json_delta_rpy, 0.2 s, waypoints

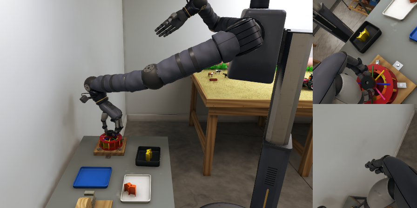R 502 -80 1359, 43 77 -47, 68 -62 -38, 96, tips 15 -12 123, 21 106 124, 4 106 125, -13 107 122, -28 104 102. L 568 307 935, 12 2 -99, 98 15 12, 24, tips 14 -25 124, 23 -65 125, 6 -64 125, -10 -43 56, -22 -42 51. Camera -30 1127 1468, 39 -84 -37, -91 -42 2

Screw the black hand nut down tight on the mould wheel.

{"right": {"position": {"x": -0.5, "y": 0.9, "z": 0.2}, "rotation": {"roll": 0.0, "pitch": 0.0, "yaw": -0.1}}, "left": {"position": {"x": -0.2, "y": 1.0, "z": -0.2}, "rotation": {"roll": 0.1, "pitch": -0.2, "yaw": 0.4}, "grip": 0.29, "thumb": {"thumb_x": 0.0, "thumb_y": 2.6, "thumb_z": 0.0}, "index": {"index_x": 0.0, "index_y": -2.5, "index_z": 0.0}, "middle": {"middle_x": 0.0, "middle_y": -2.6, "middle_z": 0.1}, "ring": {"ring_x": -0.5, "ring_y": 0.5, "ring_z": 0.1}, "little": {"little_x": 0.6, "little_y": 0.7, "little_z": 0.3}}}
